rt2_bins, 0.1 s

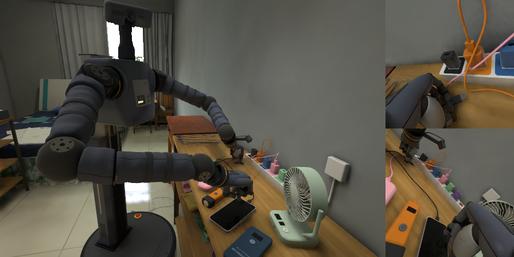R 585 -189 53, 27 19 -94, 62 72 32, 0, tips 21 44 80, 17 46 124, 6 43 75, -10 40 66, -21 34 61. L 557 189 -3, 10 -1 -99, -32 -95 -2, 0, tips 18 -38 105, 19 -52 107, 6 -44 64, -10 -41 57, -22 -41 52. Base. Camera 593 -755 442, -28 92 -28, 95 30 3

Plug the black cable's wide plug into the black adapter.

0 128 128 128 128 128 128 255 128 128 128 128 128 128 128 128 128 128 128 128 128 128 128 128 129 134 128 128 128 255 128 128 128 128 128 128 128 128 128 128 128 128 128 128 128 128 128 128
